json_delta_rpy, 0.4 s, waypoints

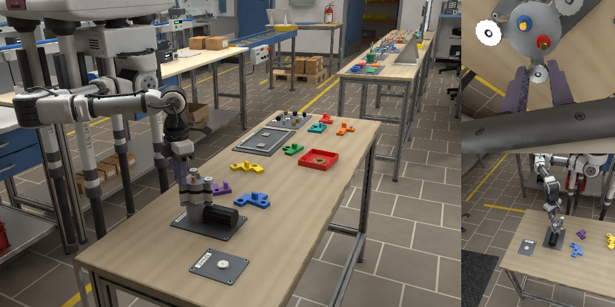R 557 -131 145, -1 -1 -100, 94 -34 -1, 25. Base. Camera 1315 -788 628, -60 70 -39, 76 64 -4

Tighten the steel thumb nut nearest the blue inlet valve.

{"arm": {"position": {"x": 0.0, "y": 0.0, "z": 6.1}, "rotation": {"roll": 0.0, "pitch": 0.1, "yaw": -0.7}, "grip": 0.30}, "base": {"forward": 0.1, "left": 0.2, "turn_left": 0.0}}
